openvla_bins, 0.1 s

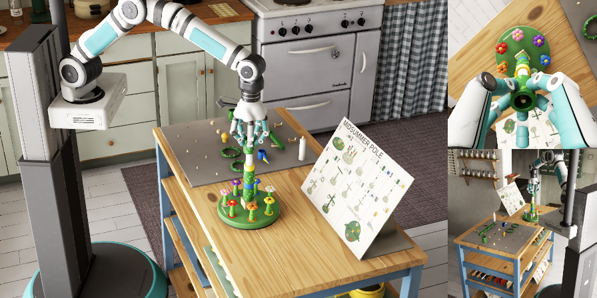R 81 -26 2028, -1 86 51, 95 -16 28, 29, tips 0 -23 146, 22 -7 145, 14 19 146, -13 18 146, -20 -7 145. Base. Camera 2073, -1 -86 -50

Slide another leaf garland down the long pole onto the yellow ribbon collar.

128 136 133 128 128 128 24 128 128 128 128 128 128 128 128 128 128 128 128 128 128 128 128 128 128
